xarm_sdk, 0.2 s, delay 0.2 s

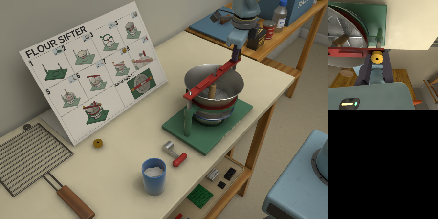R 457 -37 1013, 0 0 -100, 25 -97 0, 25. Camera 101 701 1509, 49 -55 -68, -75 -66 0
arm.set_servo_cartesian([457.1, -37.3, 1013.4, 179.9, 0.0, 14.4])
arm.set_gripper_position(291)

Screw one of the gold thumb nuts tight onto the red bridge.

arm.set_servo_cartesian([455.0, -36.8, 1013.4, 179.9, 0.0, 1.4])
arm.set_gripper_position(0)
